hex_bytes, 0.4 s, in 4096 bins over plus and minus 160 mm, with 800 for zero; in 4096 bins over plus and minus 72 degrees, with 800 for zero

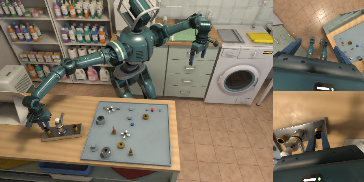R -554 888 668, 0 100 0, -99 0 -14, 20. L 360 645 984, 0 100 0, -75 0 -66, 110. Base. Camera 1837, -1 68 74, 100 2 0

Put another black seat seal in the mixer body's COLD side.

7F48068E2800800800D7D800800800800800800000800800800
